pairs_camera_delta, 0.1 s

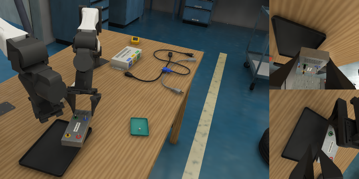R -262 64 782, 11 69 72, 89 -38 23, 15. L -183 81 878, -10 99 3, 99 10 -2, 64. Camera 635, 8 -84 -53

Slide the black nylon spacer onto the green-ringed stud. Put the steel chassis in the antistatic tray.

R: position x=-6 y=+11 z=-11 rotation rx=-4.5 ry=-6.0 rz=-3.4 grip=-1 | L: position x=-14 y=+4 z=-7 rotation rx=-0.3 ry=+2.9 rz=+1.6 grip=-10
